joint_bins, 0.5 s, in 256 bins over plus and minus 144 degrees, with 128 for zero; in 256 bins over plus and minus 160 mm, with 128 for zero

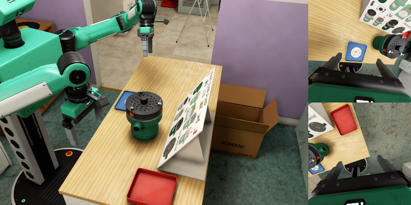R joints 120 40 -95 91 -67 103 -127, 585 -216 319, 0 0 -100, 0 -100 0, 110. L joints 78 76 -47 114 108 -100 59, 478 384 266, 18 -30 -94, 25 -91 34, 110. Torso joints 602. Base. Camera 1014 -631 873, -34 70 -63, 90 45 1

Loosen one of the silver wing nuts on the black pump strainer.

128 128 128 128 128 128 128 255 144 116 109 123 132 129 128 255 127 128 128 128
